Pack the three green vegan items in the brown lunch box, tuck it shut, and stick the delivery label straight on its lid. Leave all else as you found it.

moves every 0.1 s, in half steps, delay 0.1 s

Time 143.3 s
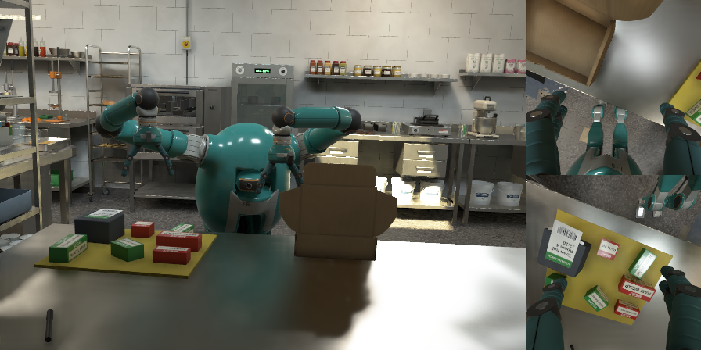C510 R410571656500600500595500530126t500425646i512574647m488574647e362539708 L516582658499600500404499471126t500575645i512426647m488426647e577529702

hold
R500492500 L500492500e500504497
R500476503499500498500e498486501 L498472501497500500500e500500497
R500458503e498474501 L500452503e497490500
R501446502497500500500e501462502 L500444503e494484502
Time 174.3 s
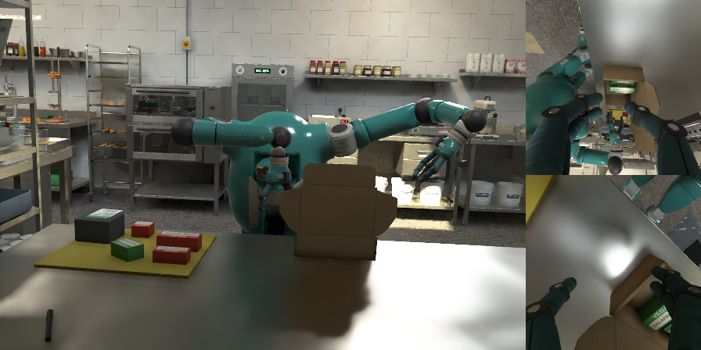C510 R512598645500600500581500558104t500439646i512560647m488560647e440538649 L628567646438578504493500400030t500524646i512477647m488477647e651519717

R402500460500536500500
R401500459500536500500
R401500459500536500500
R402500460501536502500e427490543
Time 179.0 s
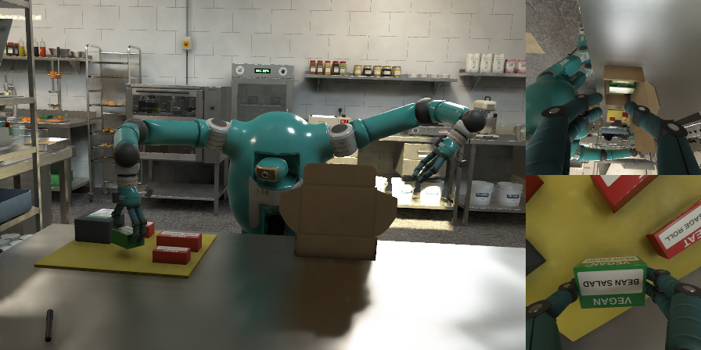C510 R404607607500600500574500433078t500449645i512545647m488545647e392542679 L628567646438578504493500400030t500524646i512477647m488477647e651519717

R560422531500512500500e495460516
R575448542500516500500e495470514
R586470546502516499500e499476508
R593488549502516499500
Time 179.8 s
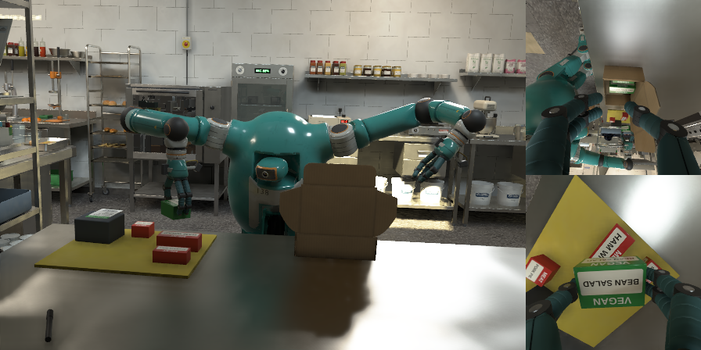C510 R439591624499600499558500418078t500449645i512545647m488545647e392532682 L628567646438578504493500400030t500524646i512477647m488477647e651518717

R595498549502518499500
R595500549500518500500
R594500550500518500500e536492461
R594498550502518499500e544490458
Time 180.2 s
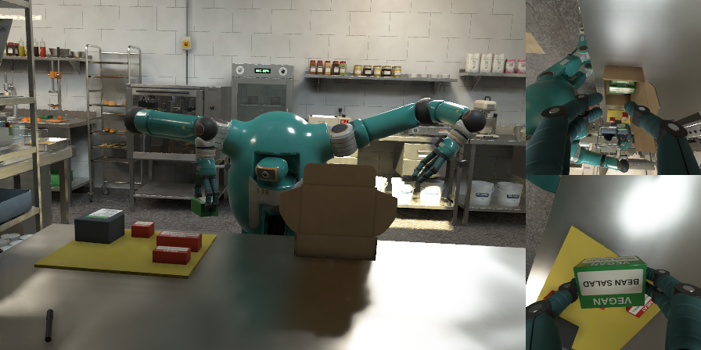C510 R459591634499600500547500412078t500449645i512545647m488545647e397532676 L628567646438578504493500400030t500524646i512477647m488477647e651518717

R595500549502518499500e550494453
R595500549500518500500e561492451
R597502548500518500500
R598496540499518498500
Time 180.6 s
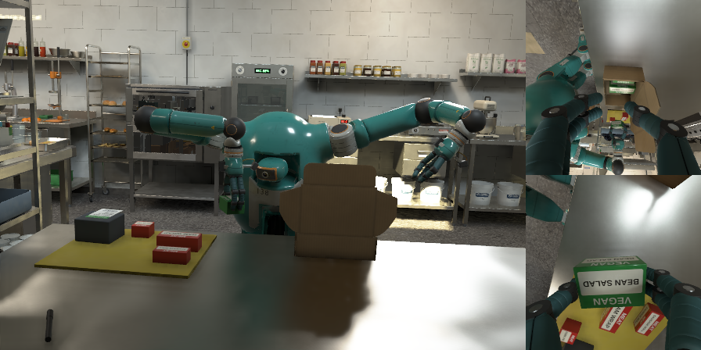C510 R480591644499600500535500406078t500449645i512545647m488545647e408530665 L628567646438578505493500400030t500524646i512477647m488477647e651519717

R601498533502520499500
R604500521502520499500
R606500509500520500500
R606500499499520498500
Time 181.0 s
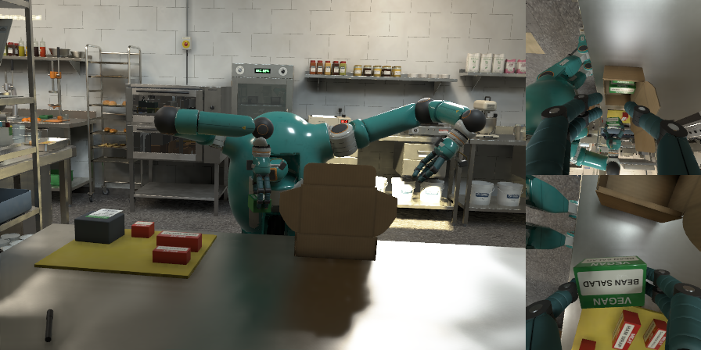C510 R503591649499600500521500402078t500449645i512545647m488545647e426529654 L628567646438578504493500400030t500524646i512477647m488477647e651519717

R606500492499520498500
R604500483499520498500e604494486
R605498478500520500500
R604498473499520498500
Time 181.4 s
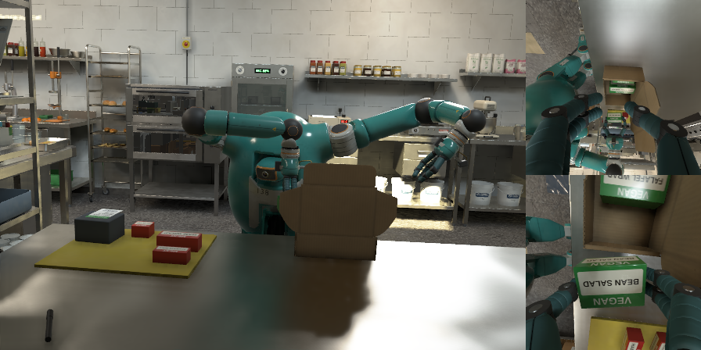C510 R525591646499600500506500400078t500449645i512545647m488545647e449529649 L628567646438578504492500400030t500524646i512477647m488477647e651518717

R598502475499520498500
R576506479499516498500
R552510487499510498500
R526508491
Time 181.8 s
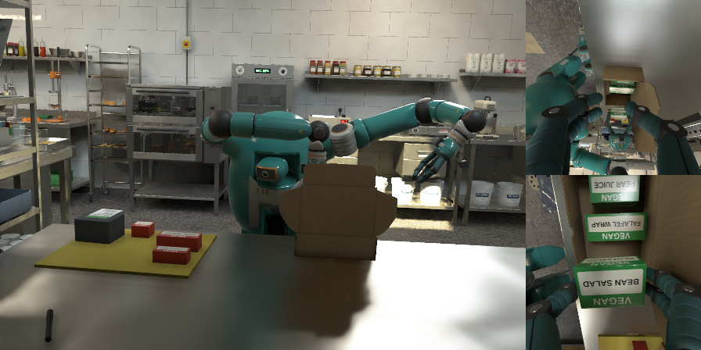C510 R544592641500600501493501400078t500449645i512545647m488545647e470530649 L628567646438578504493500400030t500524646i512477647m488477647e651518717

R508502497
hold
hold
R496522501500502500500
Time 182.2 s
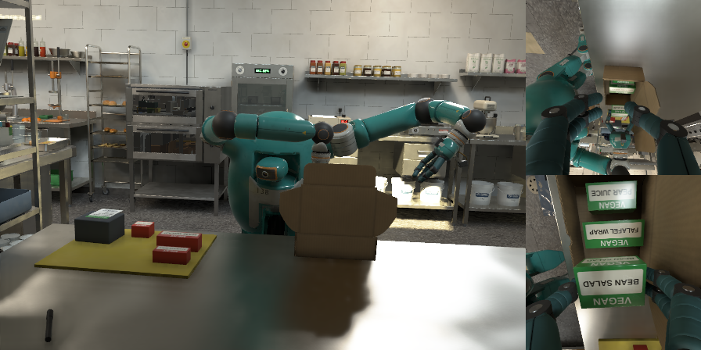C510 R546593641500600500492500400078t500449645i512545647m488545647e473531649 L628567646438578504493500400030t500524646i512477647m488477647e651518717

R494548502500504500500
R494568502e498530494
R498574501
R498578501
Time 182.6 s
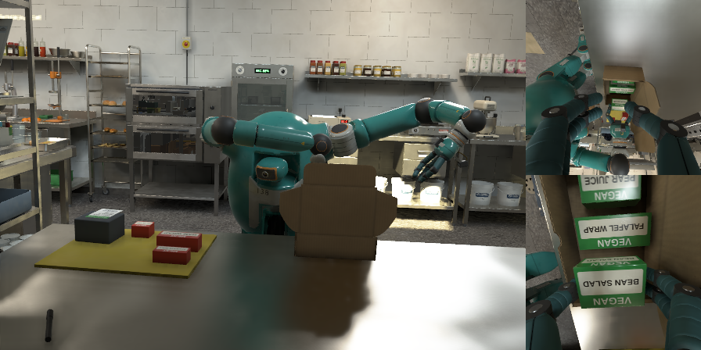C510 R545604641500600500490500401078t500449645i512545647m488545647e472536648 L628567646438578504493500400030t500524646i512477647m488477647e651518717

R501574502
R500560500
R500542500t500509500i500494499m500494499
R500520500t500503500i500498500m500498500
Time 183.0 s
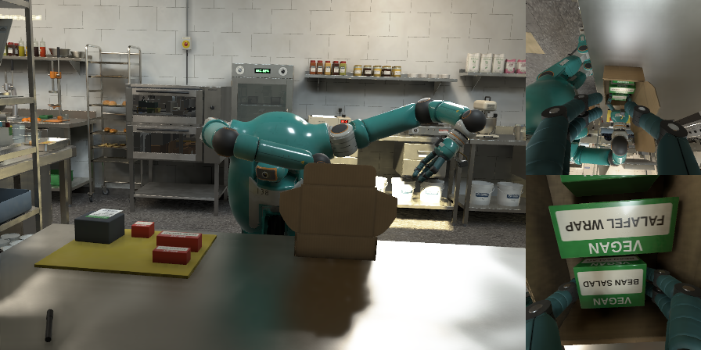C510 R545619641500600500490500401078t500449645i512545647m488545647e473545648 L628567646438578504493500400030t500524646i512477647m488477647e651519717

Rt500499500i500501500m500501500
R500498500t500498500i500502500m500502500
Rt500497500i500503500m500503500
Rt500496500i500504500m500504500
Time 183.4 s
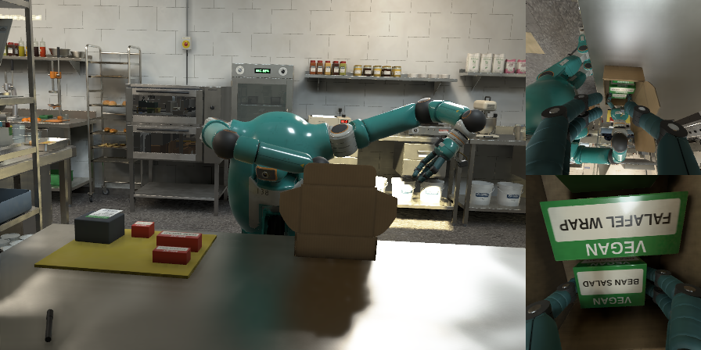C510 R545620641500600500490500400083t500447645i512547647m488547647e473546648 L628567646438578504493500400030t500524646i512477647m488477647e651519717

Rt500495500i500507500m500506500
Rt500499500
Rm500504500
hold
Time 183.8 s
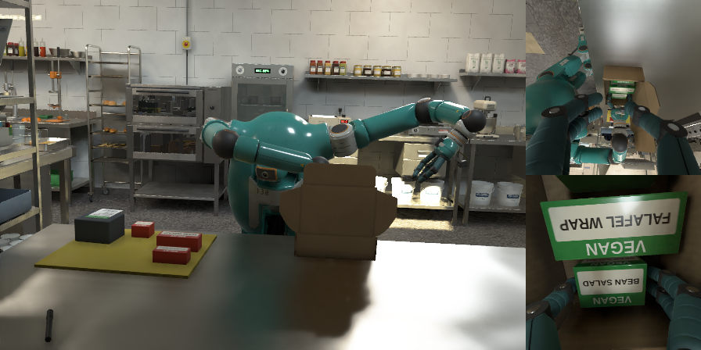C510 R545620641500600500490500400092t500444645i512554647m488553647e473546648 L628567646438578504493500400030t500524646i512477647m488477647e651519717

hold
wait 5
R500476500
R500446500
R498420501e494448502
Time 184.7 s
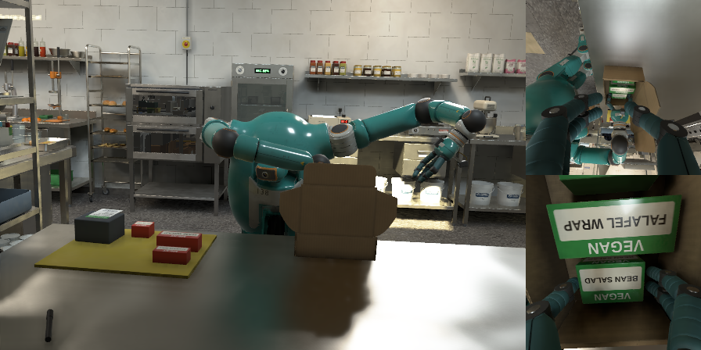C510 R546617641500600500490500401092t500445645i512554647m488554647e473545648 L628567646438578504493500400030t500524646i512477647m488477647e651519717

R493406508e490440503
R477406519e474442502
R462420533e460450499
R460444537
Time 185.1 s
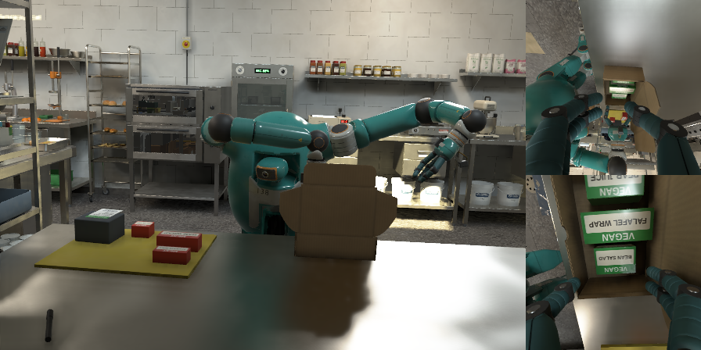C510 R542597644500600500490500400092t500445645i512554647m488554647e470534648 L628567646438578504493500400030t500524646i512477647m488477647e651518717

R465468533
R480486520
R494496505
hold
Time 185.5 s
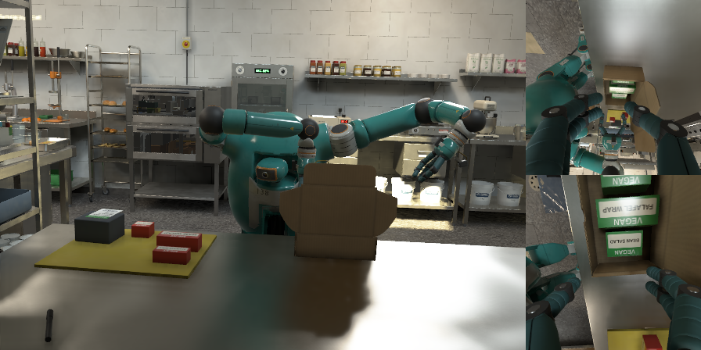C510 R536591650500600500490500400092t500445645i512554647m488554647e462528648 L628567646438578504493500400030t500524646i512477647m488477647e651519717

hold
hold
B498503500
B494507499
B489512499
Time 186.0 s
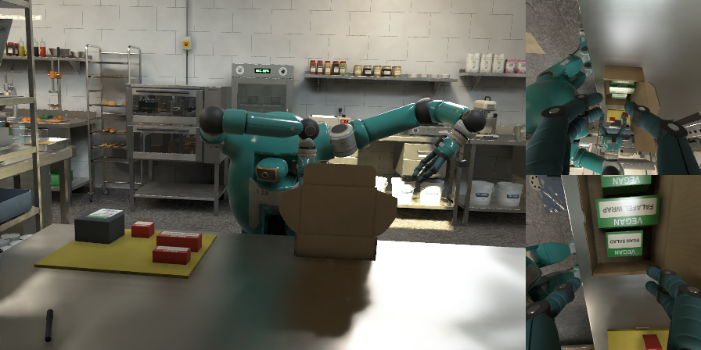C510 R537591650500600500490500400092t500445645i512554647m488554647e463528648 L628567646438578504493500400030t500524646i512477647m488477647e651519717

B485518499
B482523498
B479527497
B476530497
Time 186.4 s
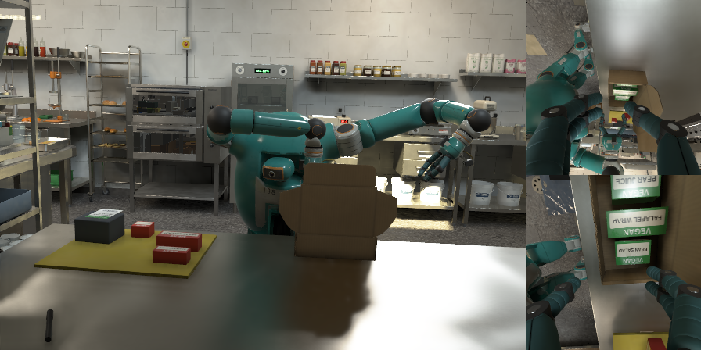C510 R544591655500600500490500401092t500445645i512554647m488554647e470528654 L635567651438578505492500400030t500524646i512477647m488477647e659519722

B473532498
B471535497
B471536497
B470537497
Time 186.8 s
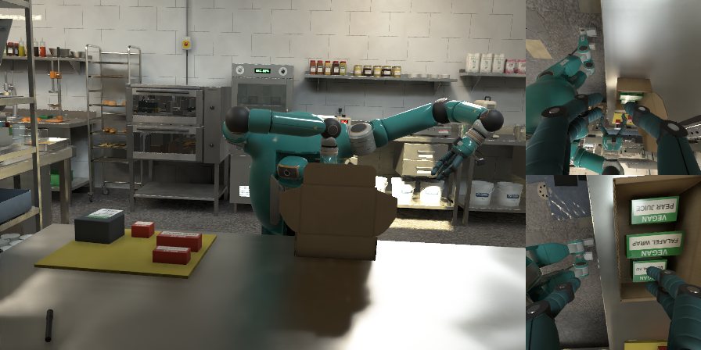C510 R558591665500600500489500401092t500445645i512554647m488554647e484528665 L649567661438578505491500400030t500524646i512477647m488477647e673519731

B470537497
B471537497
B472534497
B474532497
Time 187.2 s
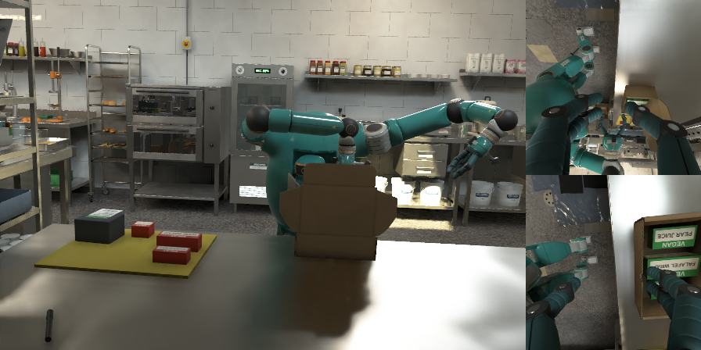C510 R574591677500600500488500401092t500445645i512554647m488554647e500528677 L665567671438578506490500400030t500524646i512477647m488477647e690519741

B476529497
B480525498
B483521498
B486517499
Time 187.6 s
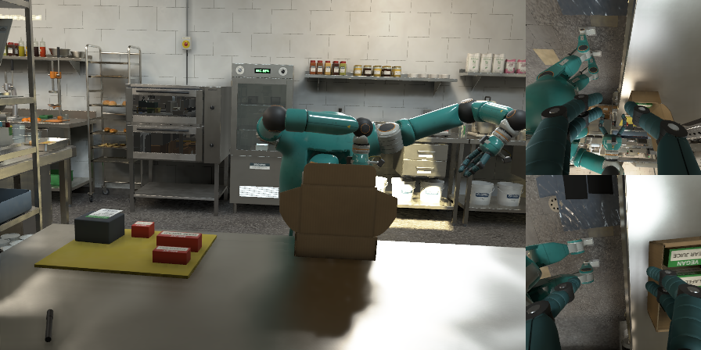C510 R588591686500600500487500401092t500445645i512554647m488554647e513528686 L678567679438578506490500401030t500524646i512477647m488477647e703519749

B490512499
B495506500
hold
hold
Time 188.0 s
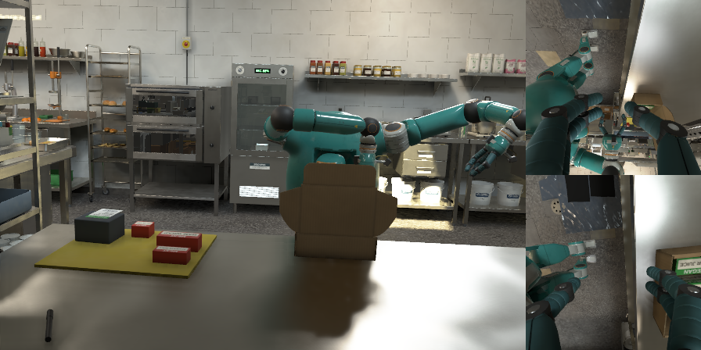C510 R593591690500600500487500401092t500445645i512554647m488554647e519528690 L684567683438578506489500401030t500524646i512477647m488477647e709519753

hold
hold
hold
R475490493498500494500t500510500i500493500m500493500 L487502479500500503500t500499500i500501500m500501500
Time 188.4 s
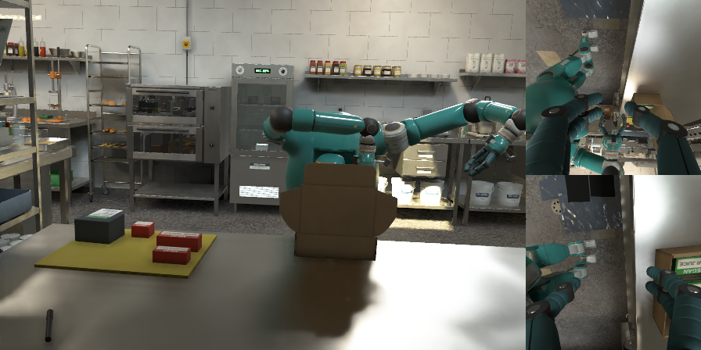C510 R593591689500600500487500401092t500445645i512554647m488554647e519528690 L684567683438578506489500401030t500524646i512477647m488477647e709519753

R447480484498502487500t500514500i500488500m500489500 L470504455501500504500
R422470475496502478500i500488500m500489500 L454504434501500509500
R410466472495502476500i500488500m500489500 L446504423501500512500
R402462468496502474500i500488500m500488500 L440508415499500513500
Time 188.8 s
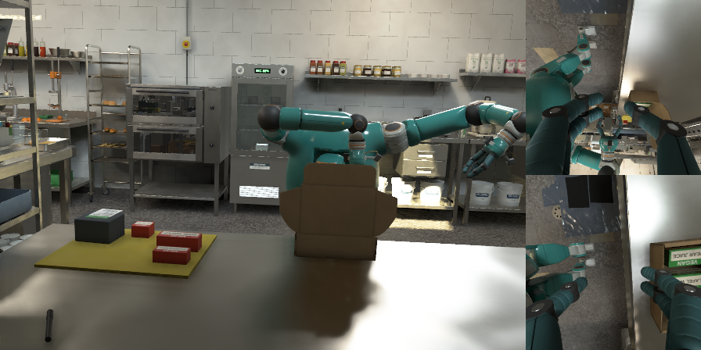C510 R583587686509600498486499401071t500456645i512544647m488545647e504528691 L678567675435576507489500401029t500523646i512478647m488478647e709522745

R404462466494502472500t500503500i500488500m500488500 L440508415499498513500
R403462462494504472500t500507500i500488500m500488500e370510563 L439508416501498512500
R405462458494504472500t500512500i500488500m500488500e380508573 L437508417501500514500
R405464455493502470500t500512500i500495500m500494500 L437510420501500514500
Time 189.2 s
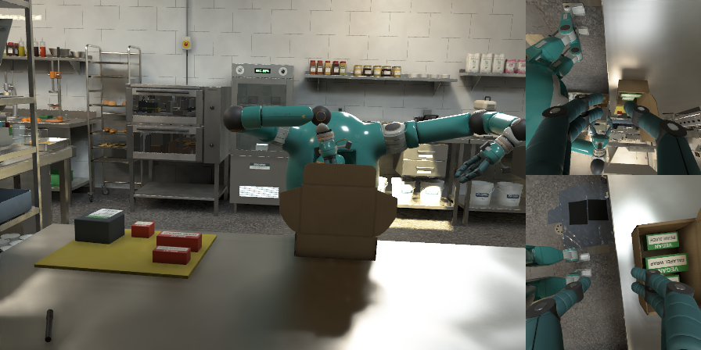C510 R562579679529595492483497401053t500461645i512531647m488532647e474530702 L665569657428569507490500401028t500523646i512478647m488478647e707529727

R407466454494502468500t500512500i500495500m500494500 L435512421501498514500
R408466448494504468500t500502499i500497499m500496499 L432512421502498516500
R410466444492504466500t500504499i500493499m500493499 L431512422500498517500e452530424
R414466439493504463500t500501500i500499500m500499500 L427514424501498519500
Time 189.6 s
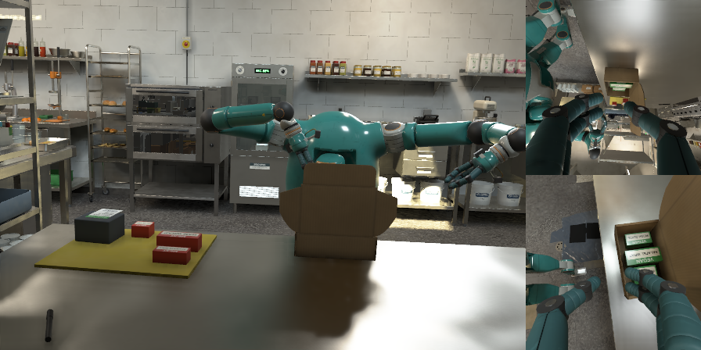C510 R542571670550586486480495402032t500474645i512523647m488523647e453534720 L650571640421560508490500401028t500523646i512478647m488478647e699537710

R418468436492504461500t500505499i500498499m500498499 L428514429500498520500
R424470429490504455500t500502500i500502500m500502500 L423518432501498522500
R430472425489504451500i500499500m500499500 L421518439501498522500
R445474414488506447500t500503499i500497499m500497499e499552496 L415522448502500526500
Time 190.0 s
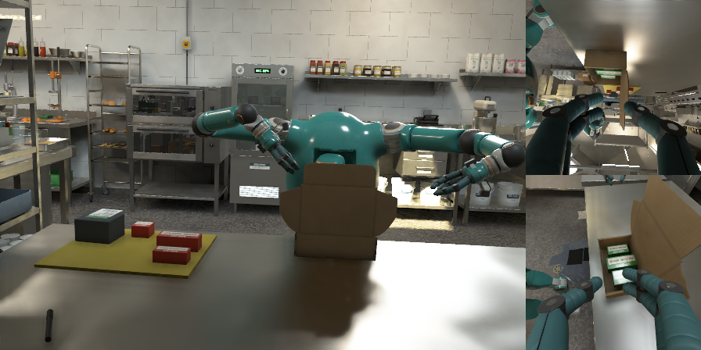C510 R525563656572566479476495403027t500476645i512520646m488520646e445540731 L634573625413548508490500400028t500523646i512478647m488478647e685545695

R464480407485506442500t500507498i500494498m500494498 L415524461502500526500
R499490407485506442500t500500501i500501500m500501500e534602455 L429522477501498519500
R526498414487506445500i500504502m500504502e554618446 L450516489500498510500
R543502437491504464500m500505502e555582450 L475510496
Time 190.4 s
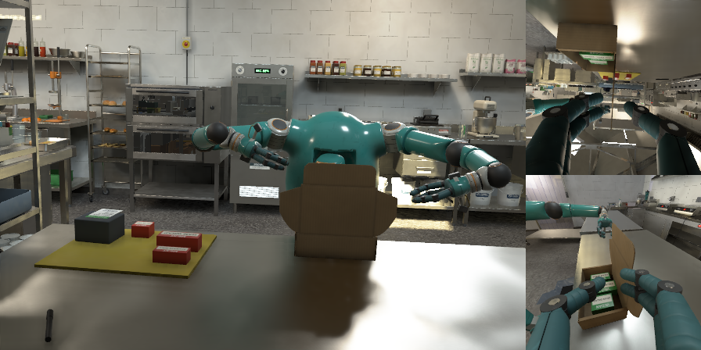C510 R516558637591530470470495405020t500480644i512517645m488517645e448556726 L616578616406532509491500400028t500523646i512478647m488478647e672554686

R544504458 L492502499
R527498480499502498500i500501500 L501498502
hold
R501500502
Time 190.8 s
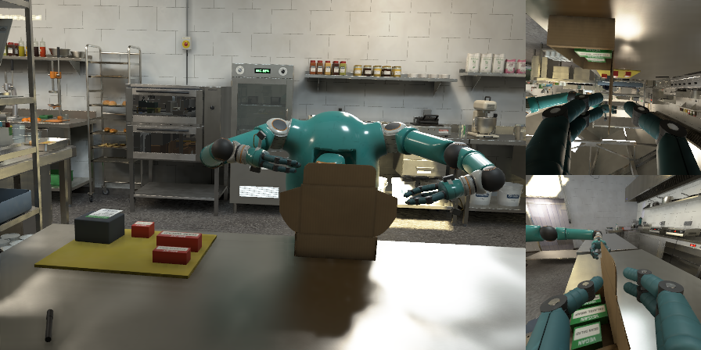C510 R524558627594514467468496405027t500477645i512522647m488522647e457566717 L612579616405531509491500400028t500523646i512478647m488478647e671555686

hold
R503502500
R515502497
R529504492t500504500i500496500m500495500
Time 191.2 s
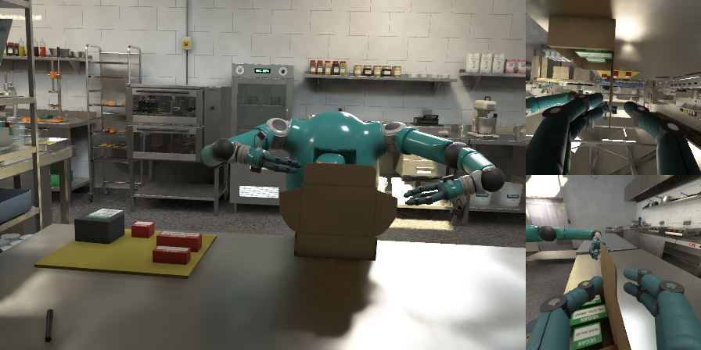C510 R524558627593514467467496406028t500477645i512522647m488522647e456566718 L612579616405531509491500400028t500523646i512478647m488478647e671555686

R536504488t500505500i500495500
R536506488t500505500i500495500m500494500
R533504491t500505500i500495500m500494500
R529502492t500505500i500495500m500494500
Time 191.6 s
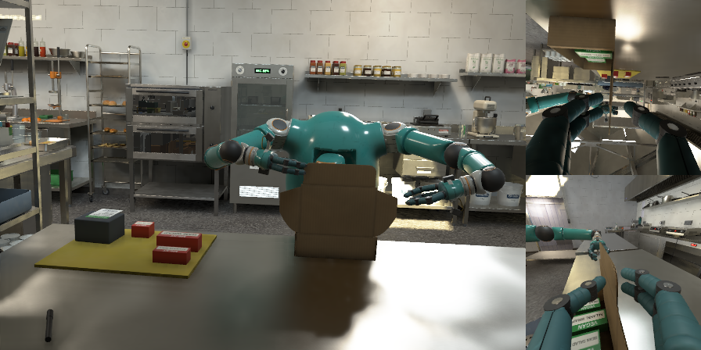C510 R531559625593514467467497406019t500481645i512518647m488517647e460567715 L613579616405531509491500400028t500523646i512478647m488478647e671555686

R516502495t500505500i500495500m500494500
Rt500505500i500495500m500494500
Rt500505500i500495500m500494500
R500500500t500505500i500495500m500494500
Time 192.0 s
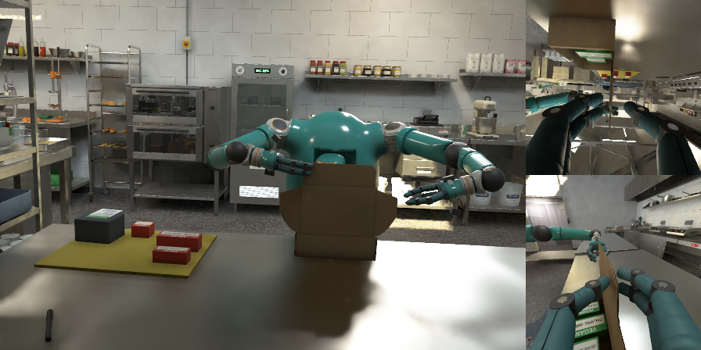C510 R535560623593514467467497406007t500487645i512512647m488511647e462568713 L613579616405531509491500400028t500523646i512478647m488478647e671555686

Rt500505500i500495500m500495500
Rt500500499i500495500m500499499
R500500500497500500500t500508496i500494497m500492496
R502500506484498505500t500517491i500489494m500485493
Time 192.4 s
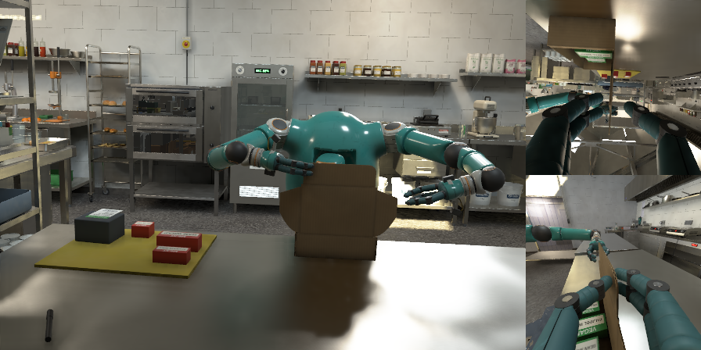C510 R535560623593514467467497406001t500490646i512508647m488508648e461568713 L612579616405531509491500400028t500523646i512478647m488478647e671555686

R502502513468498511500t500524487i500484491m500481490
R500504520452498515500t500522488m500482491
R500506524440496519500i500483491e482518523
R500510524435496523500i500482491
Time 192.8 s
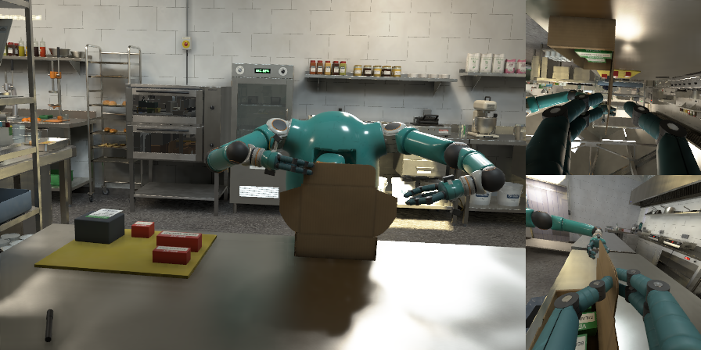C510 R535560626593513465470474408000t500492645i512508646m488505646e460570715 L613579616405531509491500400028t500523646i512478647m488478647e671555686

R500514524436496524500m500484492
R501520522436496524500i500479490m500485492
R500526517439496525500
R501530514440498526500
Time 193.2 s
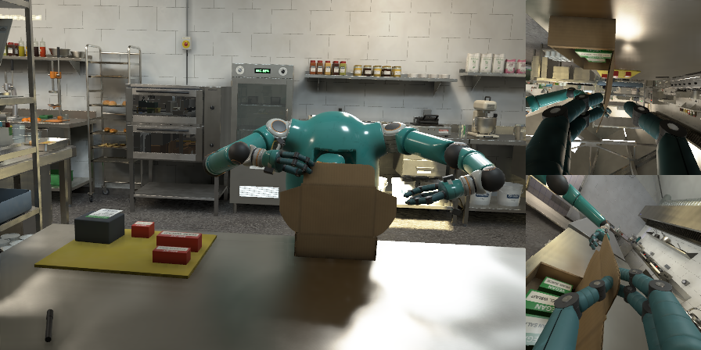C510 R536561631592512462481431430000t500493645i512511647m488504646e458575720 L613579616405531509491500400028t500523646i512478647m488478647e671555686

R499534513440498526500e497528522
R500536510440498526500e498528521
R499534506440498526500
R500534503441498528500
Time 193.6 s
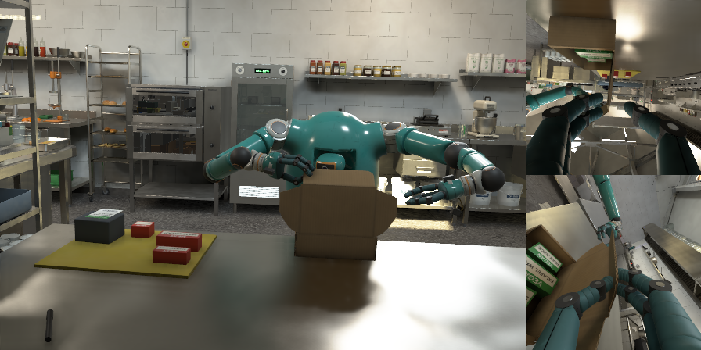C510 R536566635590512459497406467000t500493645i512510646m488505647e457582725 L613579616405531509491500400028t500523646i512478647m488478647e671555686

R498532501442498530500
R499532498442498530500
R498530494441498528500
R499530491440498529500e510524507
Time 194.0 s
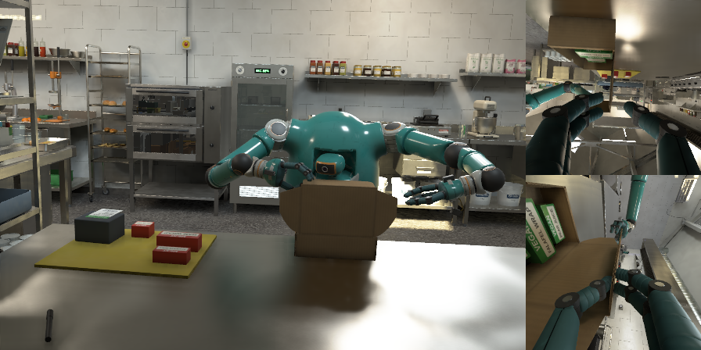C510 R536572635589513456518402509000t500493645i512509646m488505647e460589727 L613579616405531509491500400028t500523646i512478647m488478647e671555686

R499528488441500531500i500481492m500483491
R498526487439500532500
R498522484439498532500
R498518484448498528500
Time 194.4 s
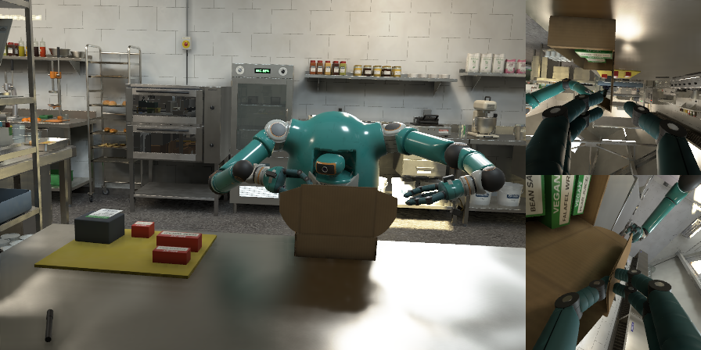C510 R536578633587513452538422549000t500492646i512509646m488505646e463594728 L613579616405531509491500400028t500523646i512478647m488478647e672555686

R498514487459498522500t500517491i500485494m500489495
R498506494478500514500t500506497i500495498m500496499
R500500500495502504500t500500499i500500499m500501501
R500494507508502497500t500499499i500502499m500503500
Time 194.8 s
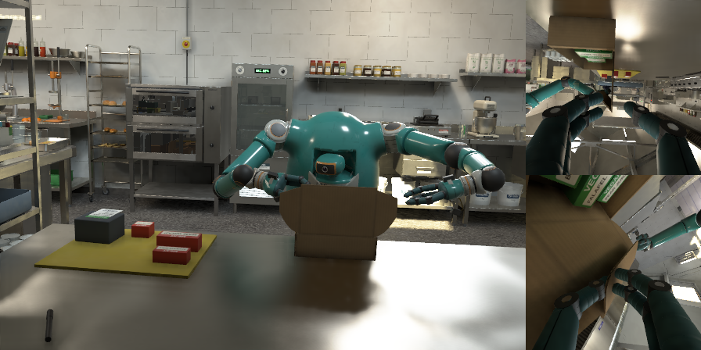C510 R536580631586512451548446569000t500490646i512509647m488504646e466597728 L613579616405531509491500400028t500523646i512478647m488478647e672555686

R499488513515502494500t500498499i500503500m500504500
R501484514520502490500t500497500i500503500m500505500
R502480513522502489500t500488500i500512500m500514500
R503476510522500489500t500488500i500515500m500515500e483480500
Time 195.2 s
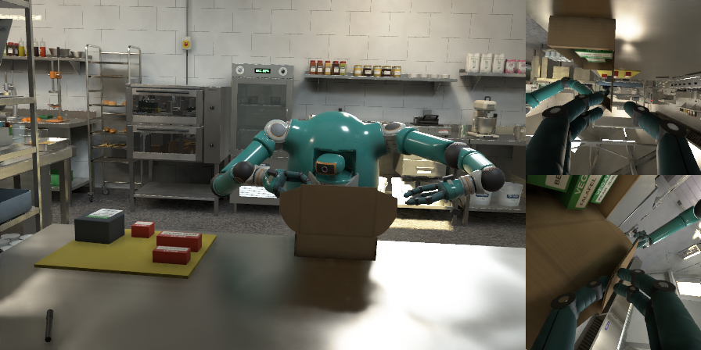C510 R535578633586513450546438563006t500487646i512513646m488508646e464596729 L612579616405531509491500400028t500523646i512478647m488478647e672555686

R501474509522500489500i500515500
R502476506517500490500i500510500
R502480503514500492500t500499500i500506500
R500488500i500502500
